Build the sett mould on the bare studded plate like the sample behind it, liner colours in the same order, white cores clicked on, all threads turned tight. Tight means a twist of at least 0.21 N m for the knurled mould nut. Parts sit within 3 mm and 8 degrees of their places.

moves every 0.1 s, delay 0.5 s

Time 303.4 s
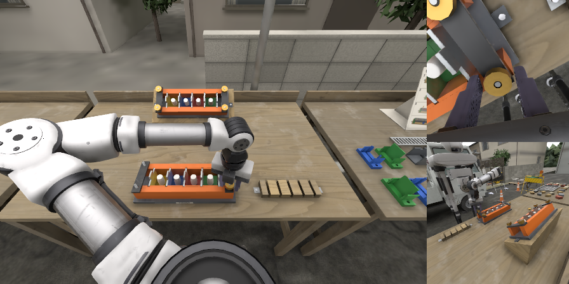C544 R514624323500600500599500484038e429549296 E500545

hold
hold
hold
R500500500500500500495
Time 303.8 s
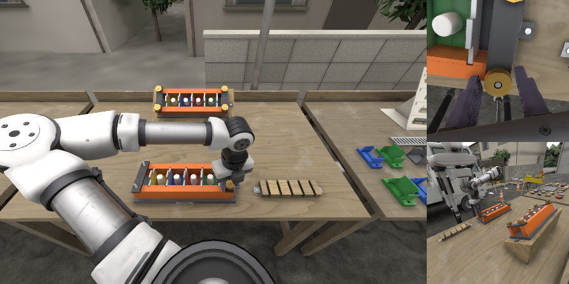C544 R514623322499600500592500540038e429548296 E500545

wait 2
R500500500500522500500e497511502
R500500500500544500500
R500500500500552500500
R500500500500552500500
R500500500500552500500
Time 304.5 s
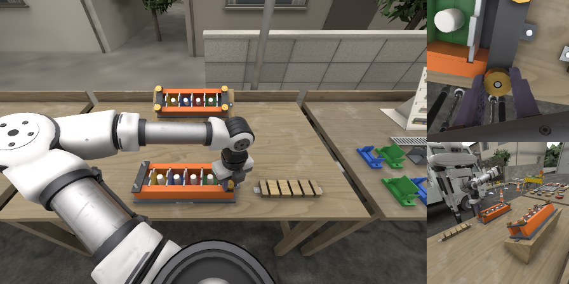C544 R514623322500600500591500541027e429548296 E500545

R500500500500552500500
R500500500500552501500e499517505
R501500500500552501500
R501500500500553500500
